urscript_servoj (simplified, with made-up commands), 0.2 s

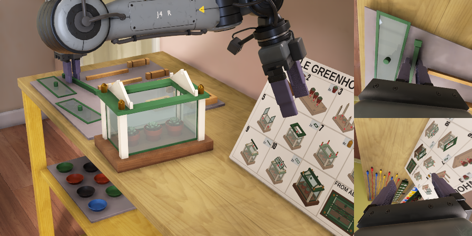R joints -13 20 -15 113 22 -81 34, 405 -304 262, 32 -22 -92, 56 83 0, 94. L joints -23 62 -61 67 -2 -3 16, -10 547 25, 0 0 -100, 87 49 0, 19. Torso joints 727. Base. Camera -17 -1251 688, 18 89 -42, 98 -20 0
right: servoj([-0.2346, 0.3511, -0.2684, 1.9771, 0.3883, -1.4106, 0.5919])
right: rq_move(0)
left: servoj([-0.4063, 1.0827, -1.0713, 1.1767, -0.0417, -0.0482, 0.2818])
left: rq_move(203)
set_torso([0.727])
set_base([0.000, 0.000, 0.0000])

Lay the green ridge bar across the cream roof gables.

left: servoj([-0.4013, 1.0742, -1.0719, 1.1650, -0.0445, -0.0478, 0.2784])
